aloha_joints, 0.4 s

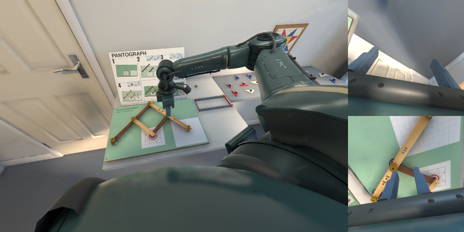R joints 94 54 -107 106 -92 76 169, 443 -251 103, 0 0 -100, -89 46 0, 32. L joints 125 69 -104 100 -75 106 -149, 415 379 329, 0 0 -100, 0 100 0, 110. Torso joints 445. Base. Head -35 49. Camera 94 -44 530, 54 -37 -75, -57 -82 0
[2.179, 1.202, -1.821, 1.739, -1.306, 1.848, -2.594, 1.00, 1.634, 0.937, -1.871, 1.844, -1.599, 1.321, 2.949, 0.29, 0.445, 0.000, 0.000, 0.000, -0.604, 0.851]

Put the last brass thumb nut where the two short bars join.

[2.177, 1.198, -1.821, 1.735, -1.305, 1.846, -2.594, 1.00, 1.632, 0.935, -1.871, 1.837, -1.597, 1.320, 2.944, 0.29, 0.445, 0.026, -0.024, 0.000, -0.604, 0.851]
